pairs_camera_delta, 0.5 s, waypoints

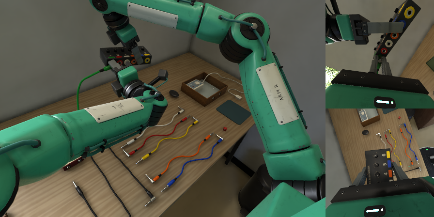R -101 -186 690, 22 52 82, 56 63 -54, 74. L -152 -130 621, -58 -62 53, 5 62 79, 12. Camera 735, 12 -74 -67

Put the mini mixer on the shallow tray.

R: position x=-1 y=+4 z=-5 rotation rx=-0.3 ry=-1.6 rz=-1.9 grip=-12 | L: position x=+14 y=+11 z=-11 rotation rx=+0.0 ry=+0.2 rz=+0.3 grip=-12
